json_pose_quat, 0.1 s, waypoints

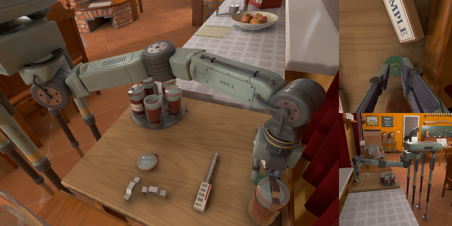R 887 2 31, 0 0 -100, 100 1 0, 22. Base. Camera 802 -331 504, -34 67 -66, 91 40 -7
{"arm": {"position": [0.887, 0.002, 0.031], "rotation": [0.001, -0.702, -0.712, -0.001], "gripper": 0.022}, "base": [0.000, 0.000, 0.000]}

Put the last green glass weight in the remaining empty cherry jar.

{"arm": {"position": [0.886, 0.002, 0.032], "rotation": [0.002, -0.705, -0.709, 0.000], "gripper": 0.009}}
